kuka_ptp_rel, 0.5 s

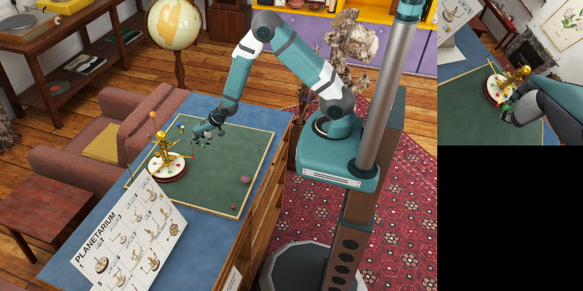R joints -2 40 124 -21 -7, 555 25 208, 1 -7 -100, 99 12 0, 5, tips 15 34 124, 15 63 126, 7 45 62. Torso joints 863. Base. Camera 12 1090 1241, 30 -69 -66, -93 -37 -4

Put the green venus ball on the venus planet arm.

PTP_REL {A1 -3.20, A2 -0.59, A3 -11.32, A4 12.11, A5 0.00}
GRIP(0.0)
